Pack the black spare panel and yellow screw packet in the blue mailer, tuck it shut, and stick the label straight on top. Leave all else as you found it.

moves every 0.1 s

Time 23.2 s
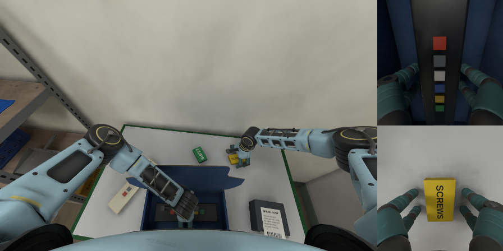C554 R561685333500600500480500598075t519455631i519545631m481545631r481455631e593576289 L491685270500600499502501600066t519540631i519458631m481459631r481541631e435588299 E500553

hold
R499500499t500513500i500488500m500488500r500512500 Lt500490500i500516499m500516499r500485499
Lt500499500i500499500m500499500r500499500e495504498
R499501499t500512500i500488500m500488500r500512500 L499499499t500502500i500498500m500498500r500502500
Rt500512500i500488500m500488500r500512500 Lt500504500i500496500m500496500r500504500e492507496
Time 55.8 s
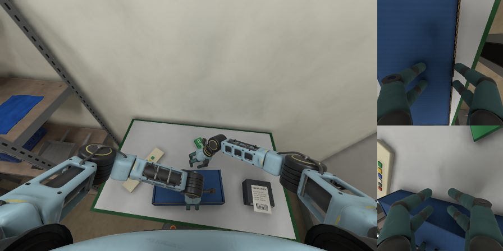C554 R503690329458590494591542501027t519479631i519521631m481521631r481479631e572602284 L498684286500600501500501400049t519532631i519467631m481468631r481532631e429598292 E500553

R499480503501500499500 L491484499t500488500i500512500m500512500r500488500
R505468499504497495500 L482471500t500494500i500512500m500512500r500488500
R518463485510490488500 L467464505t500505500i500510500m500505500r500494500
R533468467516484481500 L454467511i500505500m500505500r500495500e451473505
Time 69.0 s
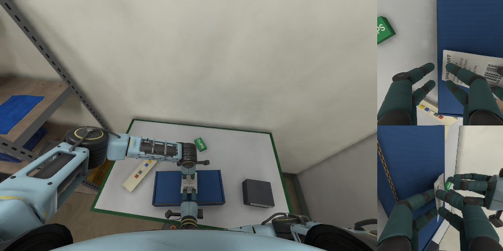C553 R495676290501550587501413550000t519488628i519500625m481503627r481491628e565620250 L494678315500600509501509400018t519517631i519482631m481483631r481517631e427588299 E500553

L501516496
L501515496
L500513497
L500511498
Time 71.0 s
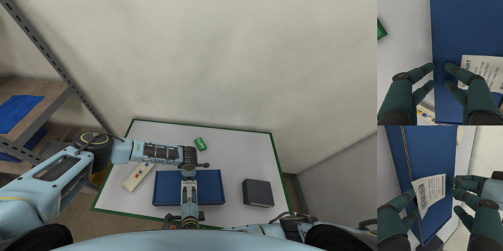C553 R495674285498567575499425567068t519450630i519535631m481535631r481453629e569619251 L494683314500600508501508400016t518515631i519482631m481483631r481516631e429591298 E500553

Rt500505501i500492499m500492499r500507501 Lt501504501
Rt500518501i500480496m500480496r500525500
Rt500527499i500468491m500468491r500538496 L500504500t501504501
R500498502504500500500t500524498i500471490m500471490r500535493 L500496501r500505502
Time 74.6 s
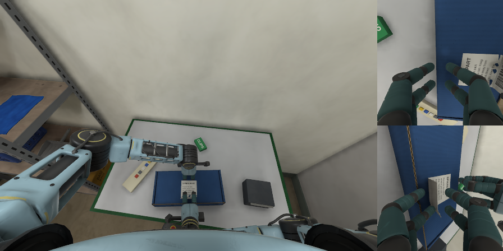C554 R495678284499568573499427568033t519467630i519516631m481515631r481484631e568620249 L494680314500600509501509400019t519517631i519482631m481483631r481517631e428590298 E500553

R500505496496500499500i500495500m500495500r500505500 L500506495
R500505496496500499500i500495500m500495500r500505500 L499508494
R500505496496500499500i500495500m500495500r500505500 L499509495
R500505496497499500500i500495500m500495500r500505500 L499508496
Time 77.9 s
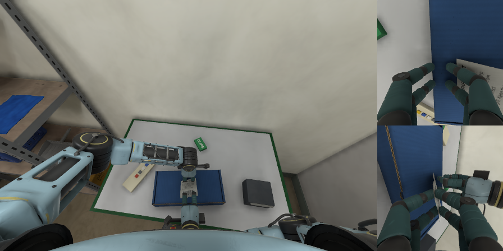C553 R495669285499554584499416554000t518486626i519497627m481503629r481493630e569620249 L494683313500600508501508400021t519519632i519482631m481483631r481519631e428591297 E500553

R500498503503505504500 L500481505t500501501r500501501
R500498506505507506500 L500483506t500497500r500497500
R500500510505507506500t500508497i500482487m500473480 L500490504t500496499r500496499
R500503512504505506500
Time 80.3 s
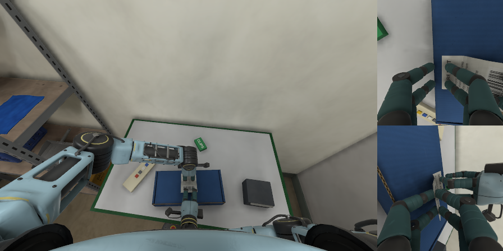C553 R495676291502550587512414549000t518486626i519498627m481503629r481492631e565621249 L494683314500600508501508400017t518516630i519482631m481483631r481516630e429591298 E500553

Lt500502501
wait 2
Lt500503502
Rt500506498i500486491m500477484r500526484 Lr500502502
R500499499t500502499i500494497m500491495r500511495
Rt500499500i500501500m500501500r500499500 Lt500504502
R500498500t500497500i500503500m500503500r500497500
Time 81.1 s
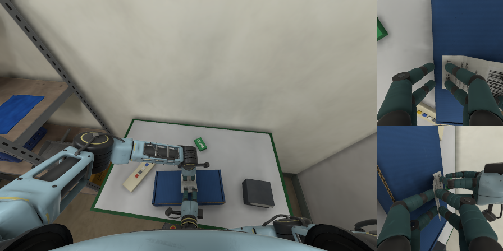C553 R495676291502550587512414550000t518486626i519499628m481504629r481491631e565621249 L495683314500600508501508400017t518516631i519482631m481483631r481516631e429591298 E500553

R500498501t500495501i500505500m500505500r500495500
Rt500480503i500528502m500525501r500478499 Lr500503502
Rt500472504i500531503m500526502r500472499 Lt501505502
Rt500470503m500521501r500474497
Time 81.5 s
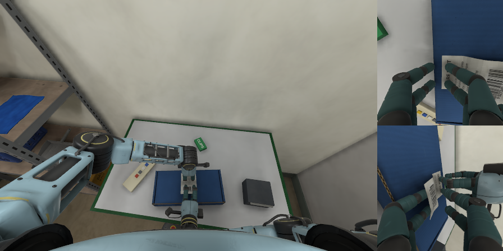C553 R495676291502550587512414550034t518468629i519519630m481522631r481473632e565621249 L494683315500600508501508400017t518516631i519482631m481483631r481516631e429591298 E500553

Rt501478501i500514501m500511500r500481497
Rt501487500r500488497 Lr500504501
Rt501505501i500490498m500490498r500506500
R499501499t500519500i500475493m500475494r500525497 Lr500505501
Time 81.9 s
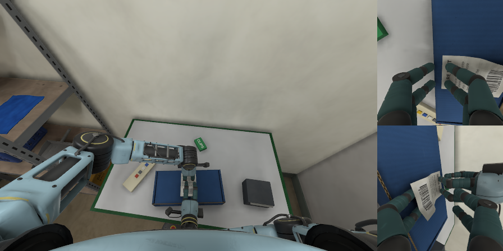C553 R495675292502550587511414550061t518453631i519530631m481530631r481460629e565621249 L494683314500600508501508400018t519517631i519482631m481483631r481516631e429591298 E500553

R499500498t500529497i500464486m500465487r500539491e498501502 Lt500505501
R500499496t500523496e499500502
R501498494t500516496i500484494m500484494r500521493
R501498492t500505500i500498504m500498503r500507499
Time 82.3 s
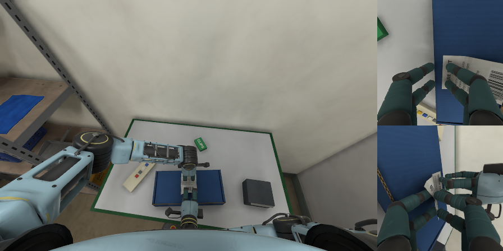C553 R495676291502550587512414549000t518480628i519497620m481501622r481488627e565621249 L495683314500600508501508400019t519518631i519482631m481483631r481517631e429591297 E500553

R500497490t500500501i500505507m500501505r500502501 Lr500504502
R500497490t500498501i500507506m500503504r500499501
Rt500497501i500508505m500504503r500498501 Lr500503502
Rt500500501i500504504m500503503r500501501 Lt500503502
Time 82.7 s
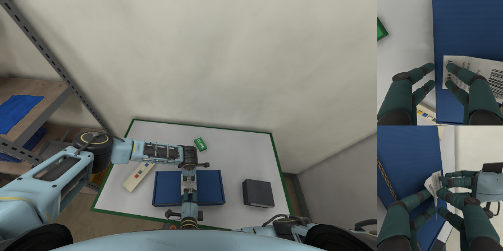C554 R495675289502550587512414549010t518477630i519503627m481503627r481484630e565621249 L495683314500600508501508400019t519518631i519482631m481483631r481518631e429591297 E500553

Rt500501500i500503502m500503502r500501500 Lt500502502
Rt500501500i500502502m500503502 Lr500503502
hold
Rt500496500i500508502m500508502r500494500
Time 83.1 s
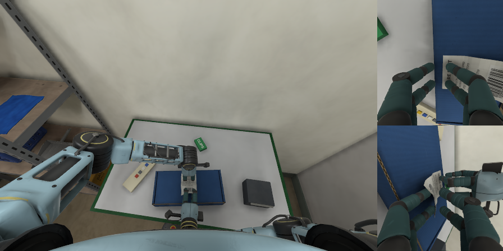C553 R495675289502550587512414549013t518477631i519506630m481507629r481483631e565621249 L495683314500600508501508400019t519517632i519482631m481483631r481517631e429591297 E500553

Rt500494500i500507500m500508501r500493499 Lr500503501
Rt500492500i500507500m500508501r500494499
Rt500494499i500507500m500508500r500494498 Lt500503501
Rt500498499i500509500m500508500
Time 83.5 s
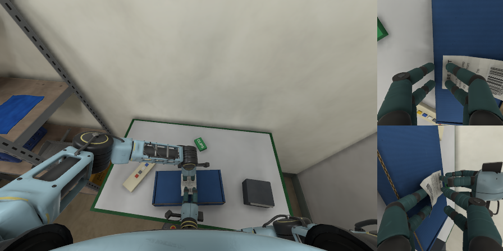C553 R495675289502550587512414549029t518469631i519514630m481516631r481474631e565621249 L495683314500600508501508400019t519517631i519482631m481483631r481517631e429591298 E500553

Rt500503499i500509501m500509500r500501499
Rt501508500i500509501m500509501r500507500
Rt501512500i500507500r500507501
Rt500505500i500505500r500505501 Lt500502501
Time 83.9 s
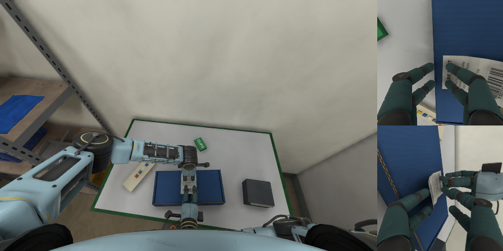C553 R495675289502550587512414549032t519476631i519524631m481525631r481477631e565621249 L495683314500600508501508400019t519517631i519482631m481483631r481517631e429591298 E500553

Rt500499501r500505502
R500500499t499496500r500505501
Rt500497500r500503500
Rt500498500r500500499
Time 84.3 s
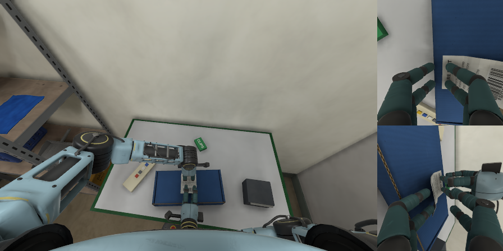C553 R495675288502550587512414549035t518475631i519527631m481527632r481481632e565621249 L495683314500600508501508400018t519517631i519482631m481483631r481517631e429591298 E500553

Rr500495498
hold
Rr500495498
Rr500496498
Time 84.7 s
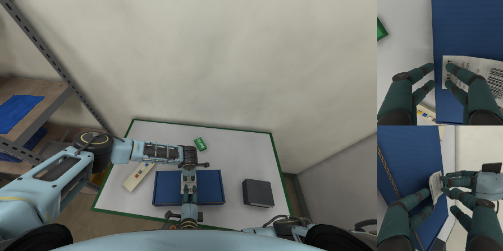C553 R495675288502550587512414549036t518474631i519527631m481527632r481476630e565621249 L495683314500600508501508400018t519517631i519482631m481483631r481517631e429591298 E500553

Rr500499500
Rt500499500r500502501
hold
R500500498
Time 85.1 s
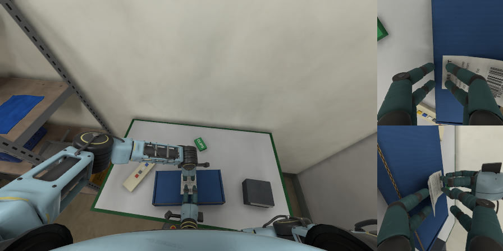C553 R495675288502550587512414550037t518474631i519527631m481527632r481476630e565621249 L495683314500600508501508400018t519517631i519482631m481483631r481517631e429591298 E500553

R500500492
R500499485 Lt501502501
R500496481 Lr500504502
R500495482
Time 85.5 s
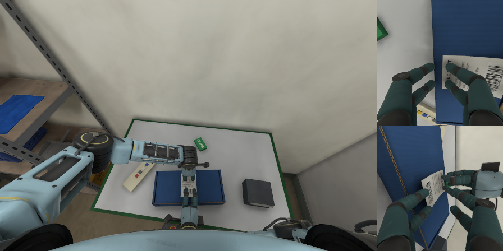C553 R495674285502550587512414550037t518473631i519527631m481527632r481477631e565621247 L495683314500600508501508400018t519517631i519482631m481483631r481517631e429591298 E500553

R501496488
hold
hold
R500500500
hold
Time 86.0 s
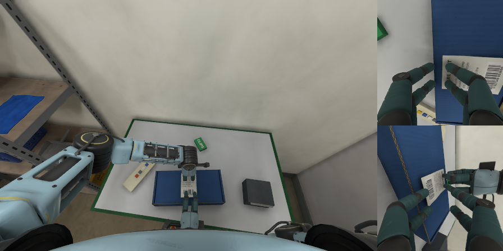C553 R495673281502550587512414549037t518473631i519527631m481527632r481477631e565621246 L495683314500600508501508400018t519517631i519482631m481483631r481517631e429591298 E500553

hold
R514495498499499499500t500493500i500507500m500507499r500490500 L499500501499500500500
R530490496499498498500t500491500i500509500m500509499r500487500 L500496499497500500500t500503501r500505502
R548486496497496496500t500492500i500508500e550485507 L503495486496499500500t500503500r500505501
R558485496495494493500e559477509 L508496472497499500500t500501500
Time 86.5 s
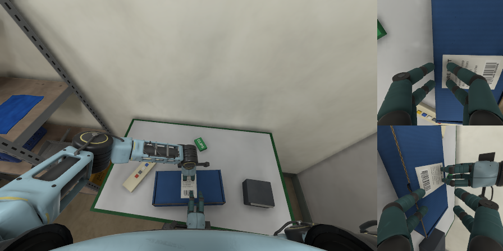C554 R503671280501552586509415551052t518465631i519534631m481534631r481467631e574619245 L495682313500600505501505400020t519519632i519482631m481483631r481520632e429591297 E500553

R563486497494493493500m500502500e562470509 L508502472498500500500t500498499r500499499
R564487499494495494500e561464506 L505507482r500497499
R563489502495497497500e558460504 L501509493r500496499
R561490504495499498500e552457502
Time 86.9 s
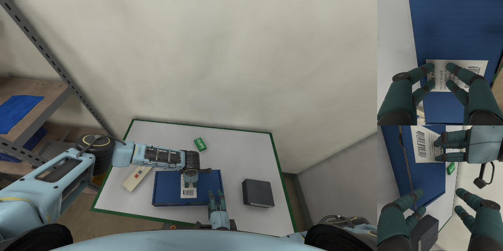C553 R523667280499558582500418558055t518464631i519535631m481536631r481465631e594608248 L496683306500600503501503400019t519518631i519482631m481483631r481519631e429593297 E500553

R552492505496500499500 L499499500501500500500i500501500
R541494504497501499500 L497495497502500500500
R525496502 L491494481501500500500r500498500
L484496466r500499500
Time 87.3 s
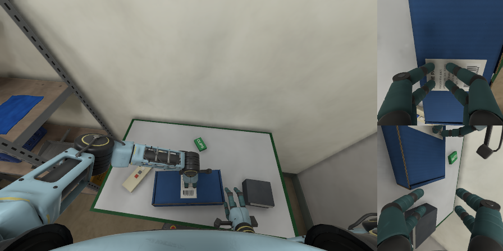C554 R538665281499562579500421562055t518464631i519536631m481536631r481464631e606596247 L495682305500600504501504400018t519517631i519483631m481483631r481517631e428592296 E500553

L485502466499500500500
L490508479
R499500499500500500500 L496509492
hold
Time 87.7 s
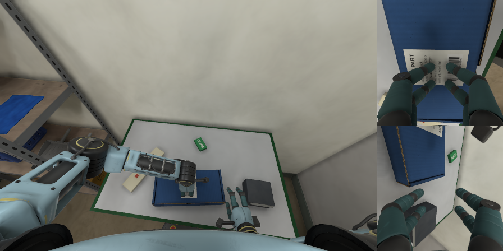C553 R539664281499561579499421561055t518464631i519536631m481536631r481464631e607596248 L492684297500600504501504400018t519517631i519483631m481483631r481516631e425594295 E500553

L500499500500500500500r500501500e501497502
L501494498501500500500e500496503
L505493489e503498502
L508495481500500500500
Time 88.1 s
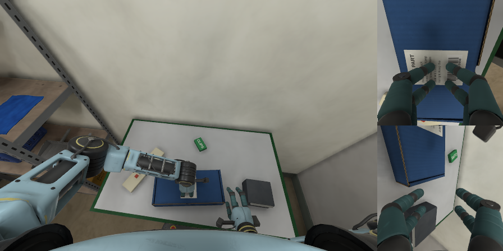C554 R539664281499562579500421562055t518464631i519536631m481536631r481464631e607595247 L492683296500600504501504400018t519517631i519483631m481483631r481517631e424593295 E500553

L507502481499500500500
L504508488
L501509495
L500507499
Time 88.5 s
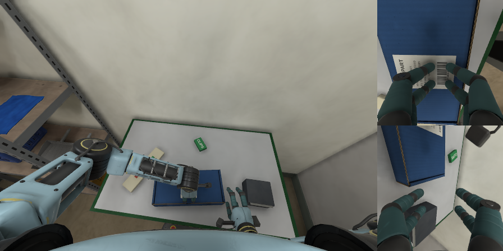C553 R539664281499562579500421562055t518464631i519536631m481536631r481464631e607595247 L494684292499600504501504400017t519517631i519483631m481483631r481517631e426595294 E500553

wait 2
Li500499500m500499500
Lt499500501
hold
Lr500500501
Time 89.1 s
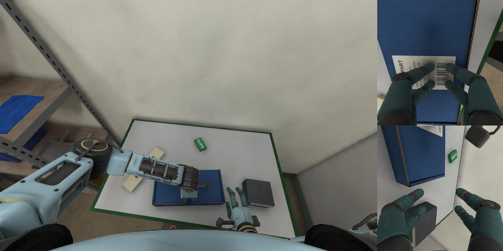C553 R539664281499561579500421561055t518464631i519536631m481536631r481464631e607596248 L495684292500600503501503400017t518516631i519483631m481483631r481517631e426595295 E500553

L496495500500500500500t500515501i500485500m500485500r500514501
L493478500t500523500i500478500m500478500r500522500
L483461500499500500500t500524499i500482499m500481499r500522499e476480509
L468450501498500500500t500508499i500493499m500493499r500509499e461470509
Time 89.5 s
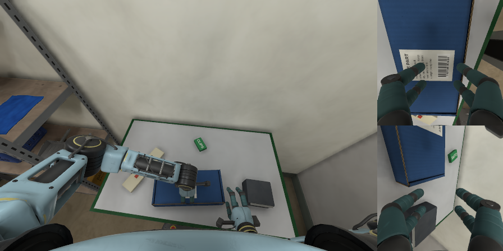C554 R539664281499562579500421562055t518464631i519536631m481536631r481464631e606595247 L492676291500600503501503400058t518539631i519465631m481464631r481536631e423593295 E500553

L452452502497500500500t500498500r500501500e448466504
L440461504i500502500m500502500r500497500e439466495
L433471506e436467485
L430477508t500498500m500501501e437467477
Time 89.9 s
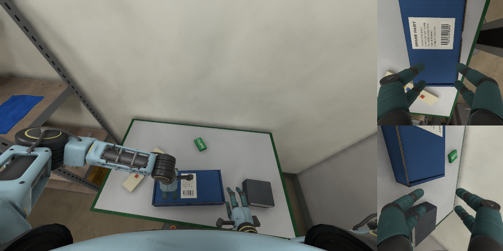C553 R539664281499562579500421562055t518464631i519536631m481536631r481464631e607595247 L473664293501600501501501400053t518535631i519466631m481465630r481535631e404582295 E500553

L434481508499500501500
L444485507
L460489504
L477494502
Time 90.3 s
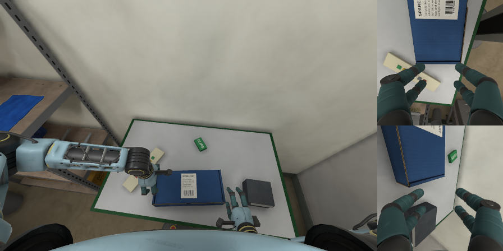C553 R540664281499562579499421561055t518464631i519536631m481536631r481464631e607595247 L456659296501600500501500400052t518534631i519466631m481466631r481534631e388573286 E500553

hold
hold
hold
hold
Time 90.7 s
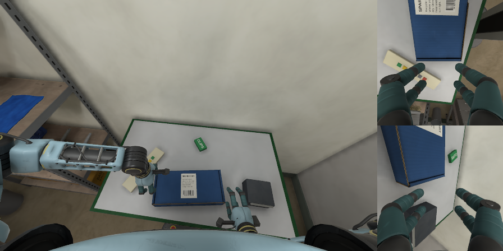C553 R539664281499562579500421562055t518464631i519536631m481536631r481464631e607595247 L454659296500600500501500400052t518534631i519466631m481466631r481534631e386572284 E500553

hold
hold
hold
hold
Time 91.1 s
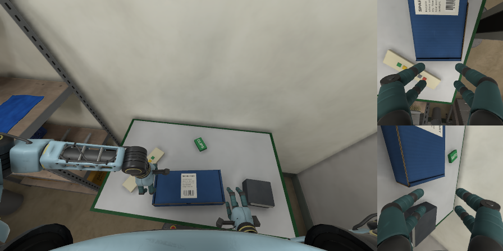C553 R539664281499562579499421562055t518464631i519536631m481536631r481464631e607595247 L454659296500600500501500400052t518534631i519466631m481466631r481534631e386572285 E500553

hold
hold
hold
hold
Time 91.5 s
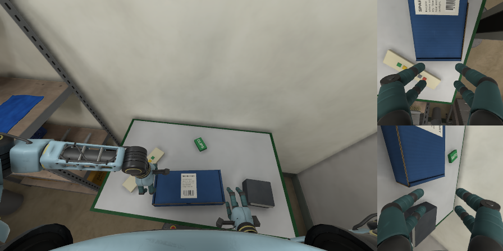C553 R539664281499562579499421562055t518464631i519536631m481536631r481464631e607595247 L454659296500600500501500400052t518534631i519466631m481466631r481534631e386572285 E500553

done
